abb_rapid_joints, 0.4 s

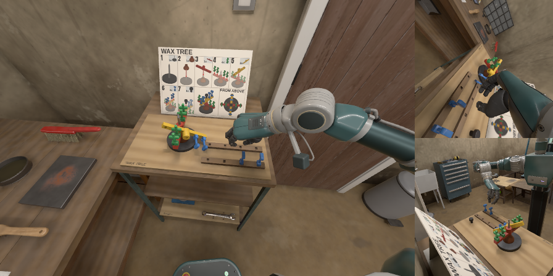R joints 76 75 -70 131 92 -52 -33, 439 -140 995, 38 -1 -92, 15 99 5, 19, tips 15 30 124, 24 64 125, 6 64 125, -10 40 65, -21 40 57. Torso joints 655. Camera 130 -11 1374, 66 -5 -75, -8 -100 0
MoveAbsJ [76.0,75.1,-70.1,131.1,91.6,-52.2,-33.0], vmax, fine, tool0;
g_MoveTo 18.7;
Set_thumb [15.3,29.9,124.5];
Set_index [24.1,63.7,125.0];
Set_middle [6.4,63.5,125.1];
Set_ring [-9.9,40.2,64.8];
Set_little [-21.5,40.2,56.9];
Set_torso [654.9];

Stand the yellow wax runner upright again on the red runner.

MoveAbsJ [71.0,80.0,-72.1,132.7,90.4,-47.0,-36.9], vmax, fine, tool0;
g_MoveTo 19.5;
Set_thumb [15.5,30.3,124.6];
Set_index [24.1,63.9,125.1];
Set_middle [6.4,64.3,125.0];
Set_ring [-9.9,40.4,65.4];
Set_little [-21.7,39.0,59.2];
